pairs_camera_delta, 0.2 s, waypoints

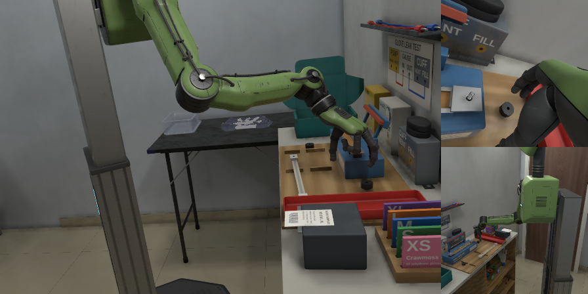R 333 29 982, 13 95 29, 77 9 -64, 82, tips 15 -3 124, 24 94 126, 6 95 126, -10 40 66. Base. Camera 1317, -12 -94 -31

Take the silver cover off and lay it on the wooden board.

position x=-6 y=-39 z=+26 rotation rx=-1.4 ry=-6.1 rz=-2.4 grip=-19 thumb thumb_x=+0 thumb_y=+12 thumb_z=+0 index index_x=+0 index_y=-10 index_z=+0 middle middle_x=+0 middle_y=-11 middle_z=+0 ring ring_x=+0 ring_y=+0 ring_z=-1 | base forward=+0 left=+0 turn_left=+0.0
